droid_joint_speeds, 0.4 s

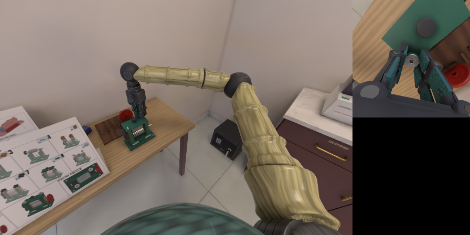R joints 99 24 93 100 100 95 -70, 696 60 941, -1 0 -100, 54 84 0, 24. Torso joints 502. Camera 132 -20 1360, 74 -17 -65, -23 -97 0

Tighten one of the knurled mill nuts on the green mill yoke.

[0.09, 0.00, -0.11, 0.00, 0.06, -0.09, 1.92, 0.88, -0.003]
